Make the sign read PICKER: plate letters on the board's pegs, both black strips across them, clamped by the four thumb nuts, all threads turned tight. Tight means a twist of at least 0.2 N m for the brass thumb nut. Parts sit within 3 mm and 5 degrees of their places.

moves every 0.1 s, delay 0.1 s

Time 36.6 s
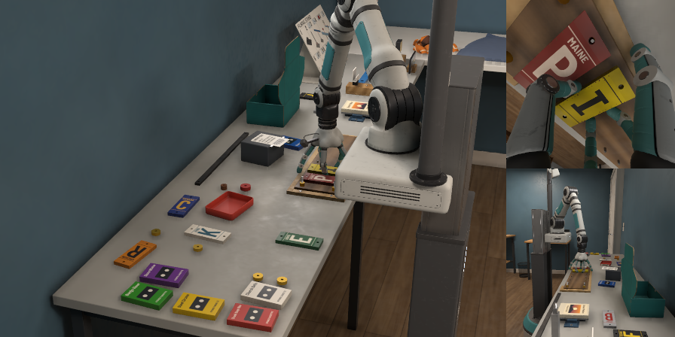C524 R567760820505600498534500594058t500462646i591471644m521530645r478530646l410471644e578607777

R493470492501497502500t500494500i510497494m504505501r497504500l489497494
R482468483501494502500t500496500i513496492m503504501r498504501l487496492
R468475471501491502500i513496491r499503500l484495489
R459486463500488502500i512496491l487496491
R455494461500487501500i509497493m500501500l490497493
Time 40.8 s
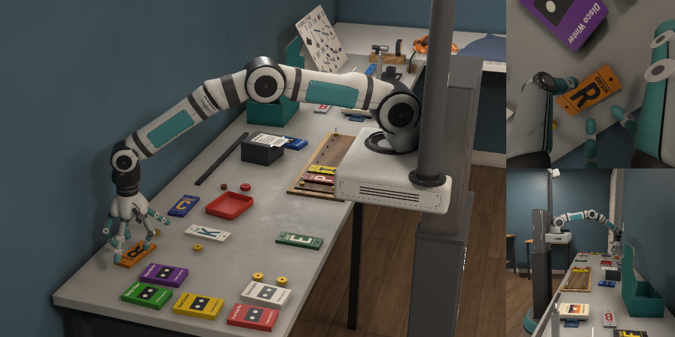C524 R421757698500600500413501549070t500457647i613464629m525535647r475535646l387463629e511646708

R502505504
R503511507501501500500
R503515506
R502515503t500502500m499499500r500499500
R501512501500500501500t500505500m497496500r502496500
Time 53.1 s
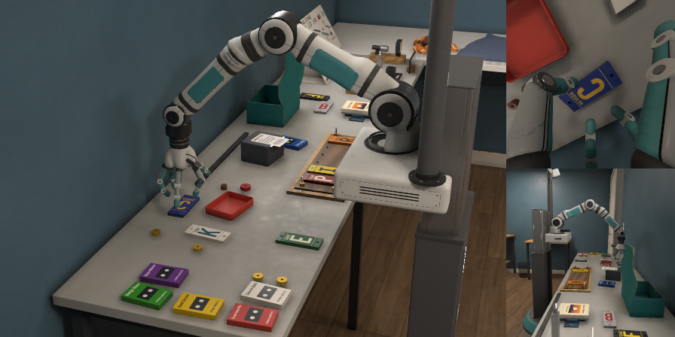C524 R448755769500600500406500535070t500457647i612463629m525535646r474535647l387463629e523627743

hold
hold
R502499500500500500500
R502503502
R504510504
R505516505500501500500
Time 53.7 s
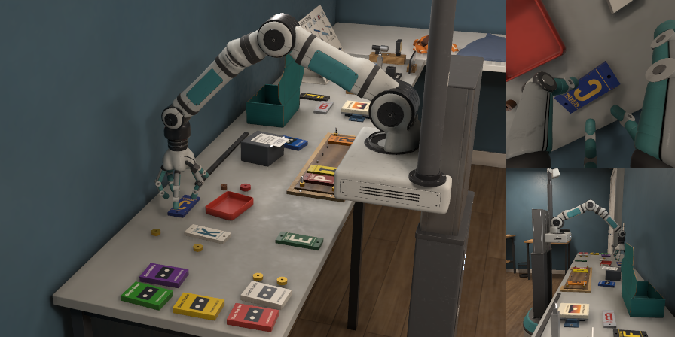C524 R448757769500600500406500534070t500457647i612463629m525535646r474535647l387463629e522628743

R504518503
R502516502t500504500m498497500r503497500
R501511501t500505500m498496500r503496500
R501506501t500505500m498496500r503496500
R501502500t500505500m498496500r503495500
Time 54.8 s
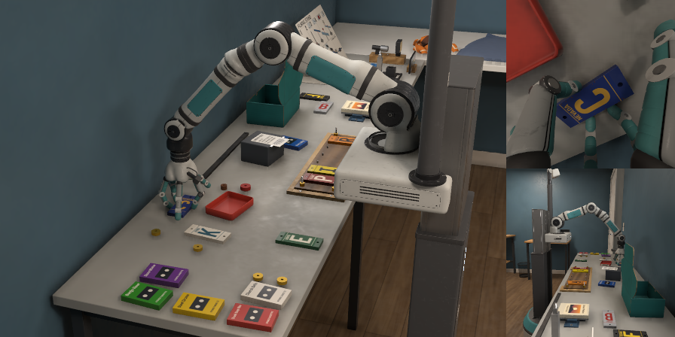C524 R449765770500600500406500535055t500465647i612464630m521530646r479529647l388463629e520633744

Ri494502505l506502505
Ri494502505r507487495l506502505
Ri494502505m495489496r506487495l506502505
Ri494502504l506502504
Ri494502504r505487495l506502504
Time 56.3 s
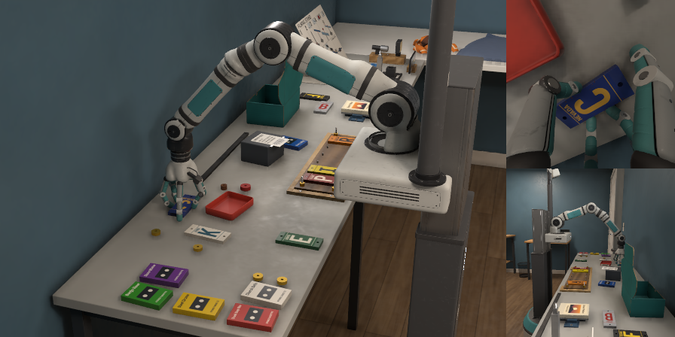C524 R450764771500600500406500535052t500466646i589471645m520528645r481528646l411471645e521632744

R504468501500498500500
R510458503500495500500
R525457508500490500500m498487496r503486496
R541464513500485500500
R553478516500482500500
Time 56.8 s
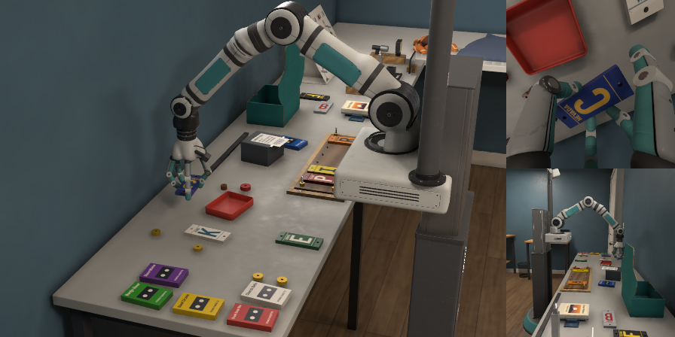C524 R460745773499600500402499521052t500465646i589471645m520528645r481528646l411471645e531615744

R560491517500481499500
R562498518500480499500
R561499518500480499500t500517493m498488496r502486495
R561499518500480499500
R561499519500480499500
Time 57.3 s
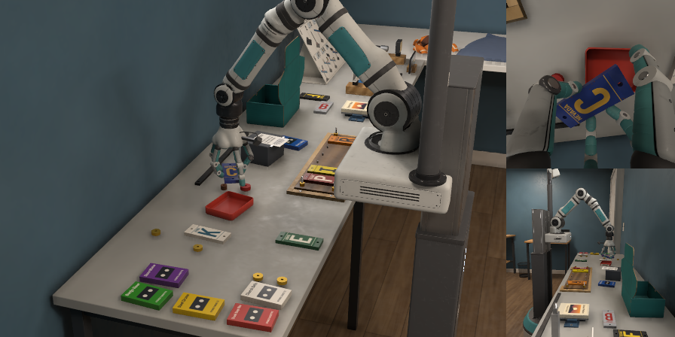C524 R493743782500600500401500483052t500465646i589471645m520528645r481528646l411471645e548601747

R561499521500480500500
R559499523500480500500m499487496r501486495
R557499528500480499500
R554499532501480499500
R551499537501480499500
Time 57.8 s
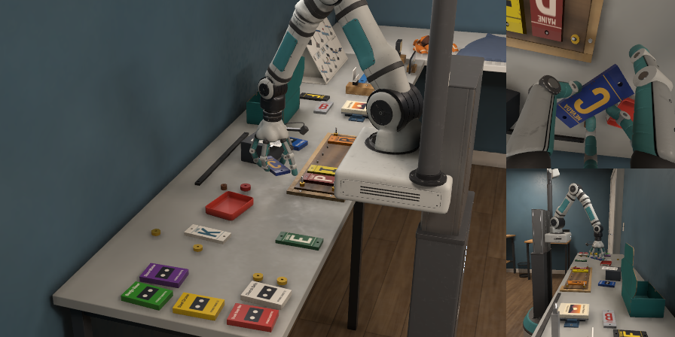C524 R525743796499600500414499448052t500465646i589471645m520527645r480527646l411471645e563596754

R550500540500480499500
R549500541500480499500
R548499542501480499500
R548499542501480499500m500487497r500486496
R547500541501480499500
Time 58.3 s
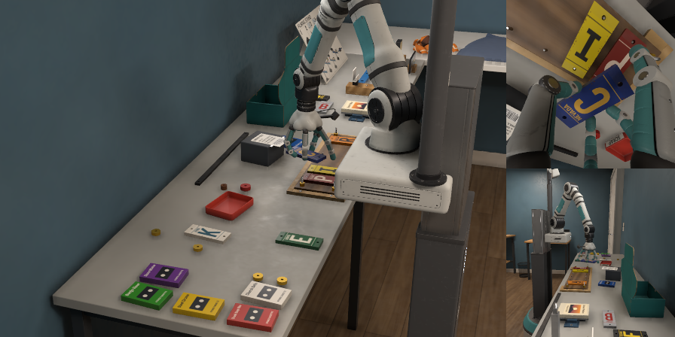C524 R552743818500600500440500420052t500465646i589471645m520527646r480527646l411471645e576597764

R545504539501481500500
R541508536500483500500
R531510527500487499500
R519510517501491499500
R509505508
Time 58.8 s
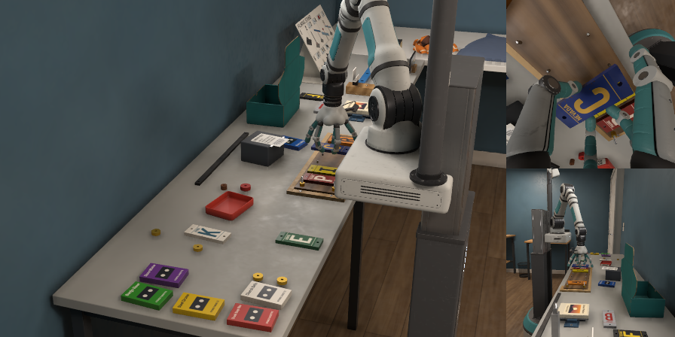C524 R571747834500600499464499407052t500465646i589471645m520527646r480527646l411471645e584603774

hold
hold
R499499499
hold
Rm501487496r499486496
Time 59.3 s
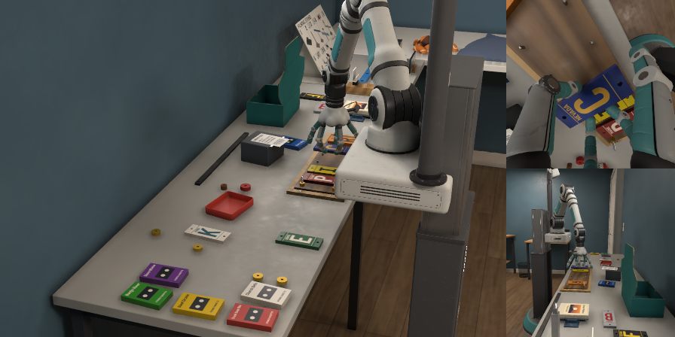C524 R571748835500600500465500406052t500465646i589471645m520527646r480527646l411471645e584603775

R500499498
R499499498
hold
hold
hold
R501507499
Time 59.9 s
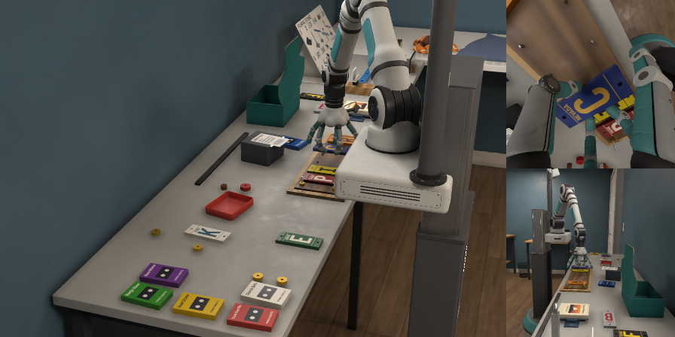C524 R571748834500600500465500406052t500465647i589471645m520527646r480527646l411471645e584603775

R501516499
R501520499
R501520499500499500500
R501516498
R500511498t500518492m502487496r498486496
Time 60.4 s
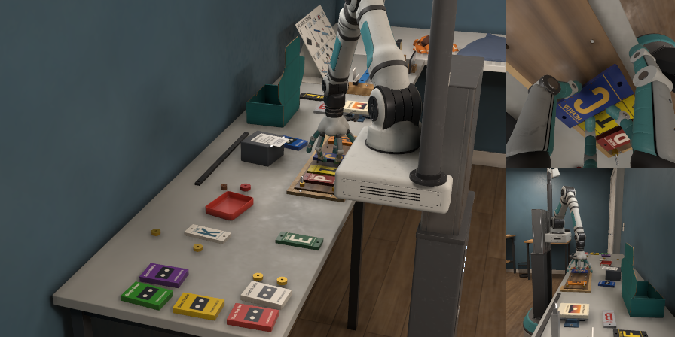C524 R571758834500600500466500406052t500465647i589471645m520527646r480527646l411471645e583609781

R500508499
R500507499
R500504499
hold
hold
Rt500509497m500494499r500494499
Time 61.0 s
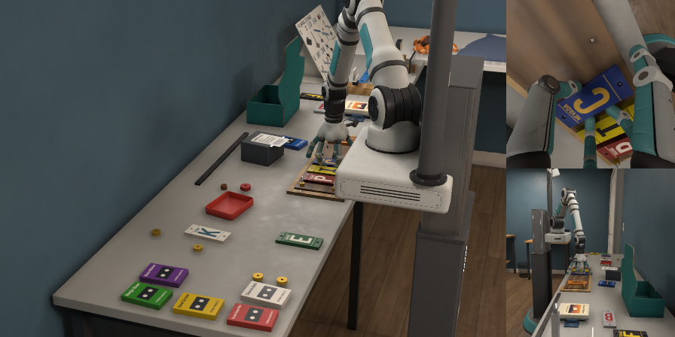C524 R571761834500600500465500406054t500463647i589471645m520527646r480527646l411471645e582611782

Rt500501500m500500501r501500500
Rt500499500m501500500r500501500
Rm501501500r499501500
R501500499t500499500
Rm502501500r498501500
Rm502501500r498501500
Rm503502500r497502500
Rt500499499
R500499499
R500495499m504502501r497502501
R500489499t500501501r497502501
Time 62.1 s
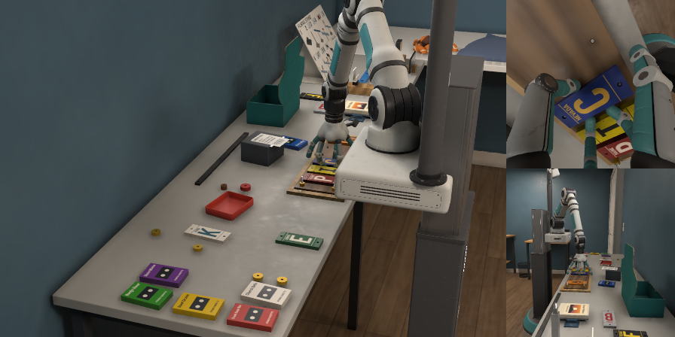C524 R571760834500600500465500406059t500461646i589471645m522529646r478529646l411471645e582611782

R498480496t500497500i504499498m504504500r495505500l496499498
R494470491t500496500i513496492m502504500r497505500l487496492
R484468481t500496500i516495490r499504500l484495490
R472475467500501500500i515495490l485495490
R464485458i511496492m500502500l489496492
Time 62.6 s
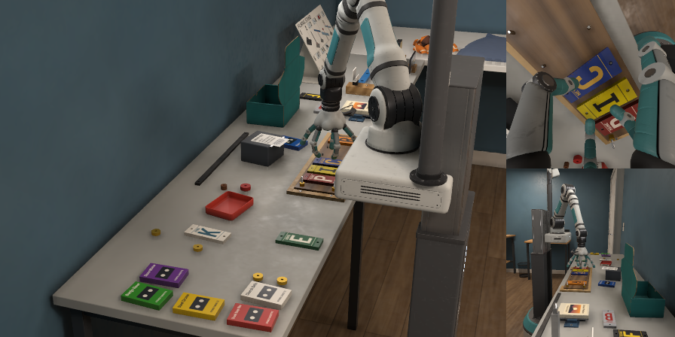C524 R564747826500600500465500406068t500458646i604466637m525533646r475534646l396466636e580600770

R461494455500501500500i508497493l492497494
R460499454500501501500i505498495l495498496
R460500455500501501500i504499497
R460499455l499500499
R460499455499501500500
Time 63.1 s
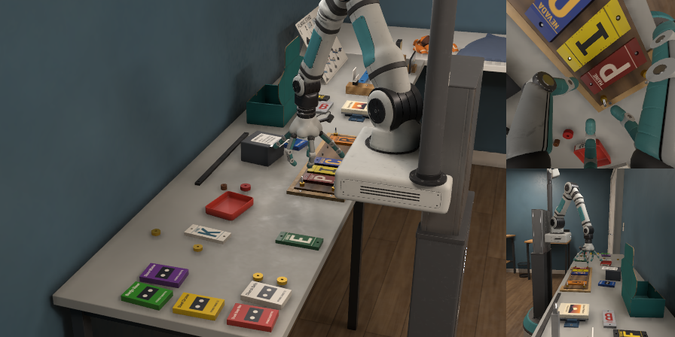C524 R541746802500600501463501407069t500457646i613463629m525535646r475534646l388463630e570595758

R460500454499502501500
R460500454
R460499455500501501500
R461499455
R461500455499501500500l497499497
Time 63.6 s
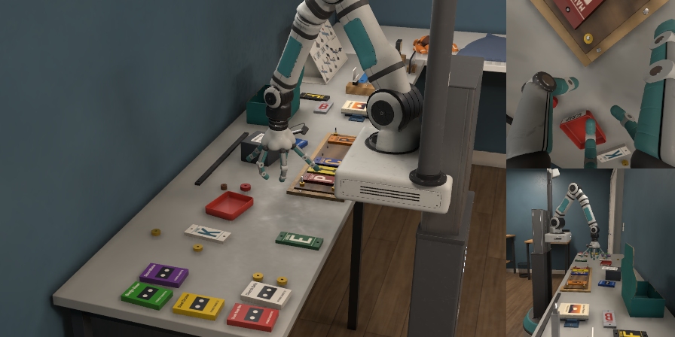C524 R519745777500600501461501408069t500457646i613463629m525535646r475534646l389464631e559594746

R460500455
R459500455499501501500
R460499455499502501500
R460499455
R460500456499501501500
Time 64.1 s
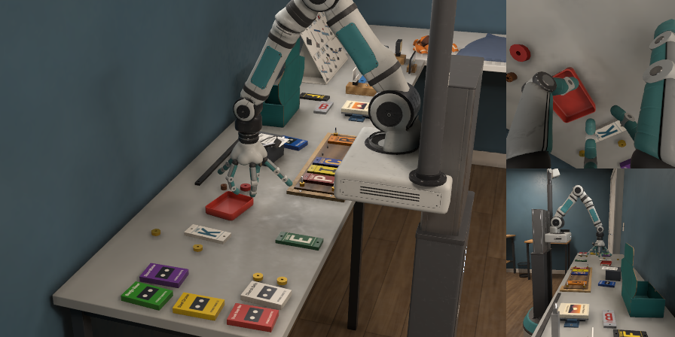C524 R494746750501600501459501409069t500457646i613463629m525535646r475534646l388464630e548597734

R460502456499501501500
R460506456499501501500
R463511458
R467517463499501501500
R474518471
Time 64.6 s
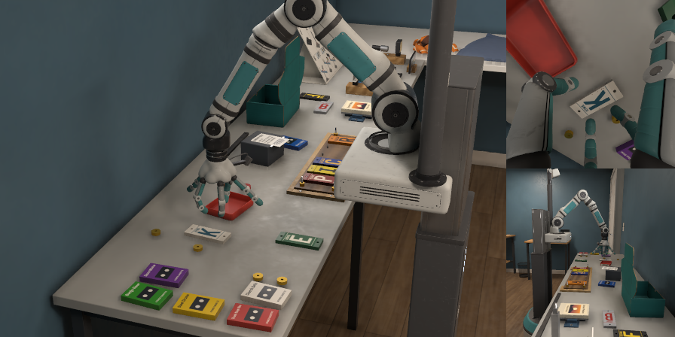C524 R475751730500600501457501410069t500457646i613463629m525535646r475534646l388464630e535606723

R482516480
R490510489
hold
hold
R502499501500501500500
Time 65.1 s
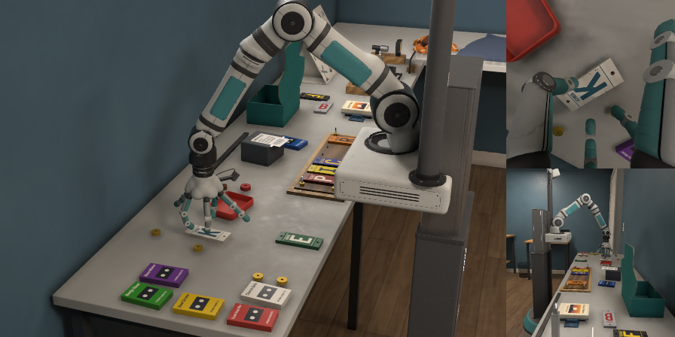C524 R469756724500600500457500410069t500457646i613463629m525535646r475534646l388464630e530610720

hold
R501499500500500500500
R501503501
R503510503
R504515504500501500500
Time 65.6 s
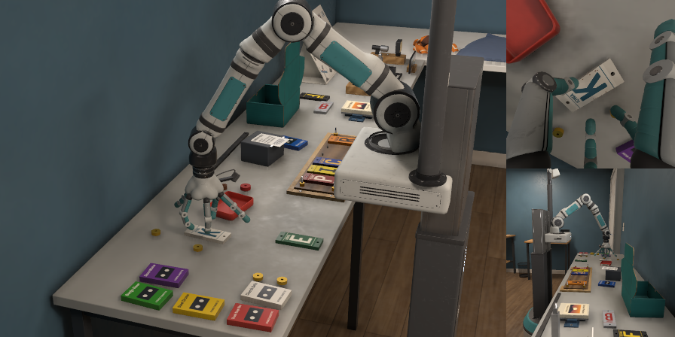C524 R470758724500600500456500410069t500457646i613463629m525535646r475534646l388464630e528612721

R503517503
R502515502t500503500m499498500r502498500l499500499
R501511501t500504500m498497500r503497500
R501506501t500504500r503497500
Rt500504500m498497500r502496500
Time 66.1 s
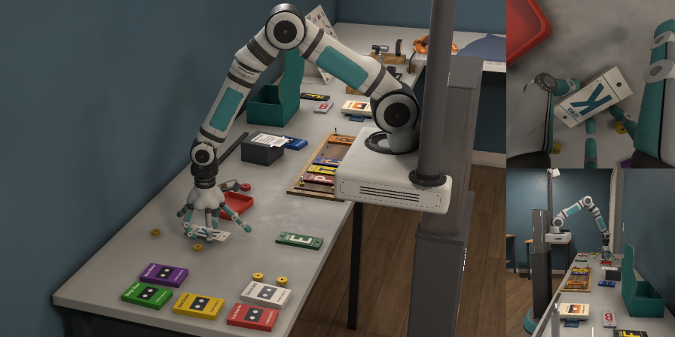C524 R470765725500600500455500410063t500461646i613463629m523533646r477532646l389464631e525616721

Rt500504500m498497500r502496500
Rt500504500m498497500r502496500l498499498
Rt500504500m498497500r503496500
R501500500t500499500m498497501r499501500
Rt500501500m501500501r500499500
Rt500508497i498500501m498496498r503495498l501500500
Rt500515494i495501504m495492496r507490496l504501503
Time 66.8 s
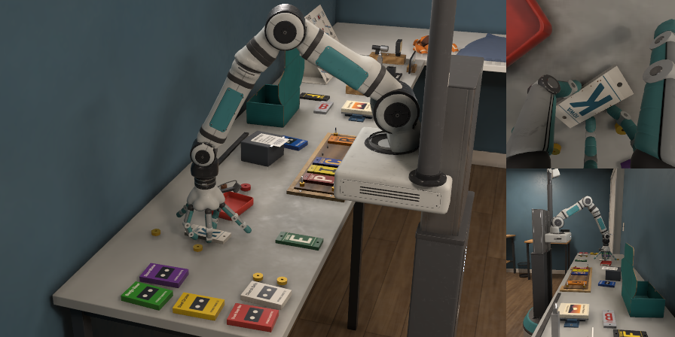C524 R470765725500600500455500410057t500463647i613463629m521529647r478530647l388464630e525616721

Rt500518493i494502505m492489495r509487495l506502506
Ri494502505l506502505
Rt500516494i494502505m494489496l505502504
Ri494502505r506488495l505502503
R501496501i494502504m496488496l504501503
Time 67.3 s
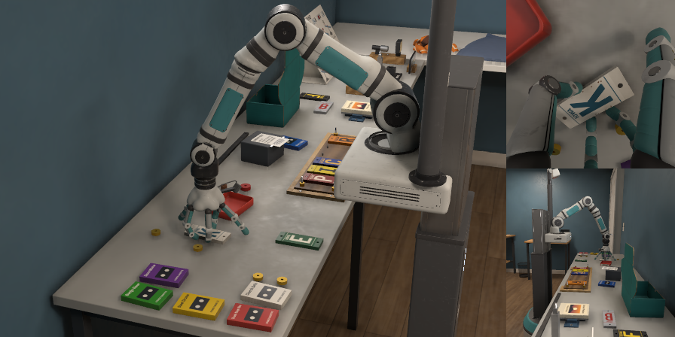C524 R470765725500600500455500411052t500466646i605466636m518529645r481529646l397467638e525617721

R501491501i494502504r506487495l504501502
R501484501i494502504r505487495l505501503
R501476500499500500500i493502504m496489496l503501502
R501469500i493502504l504501502
R501465501
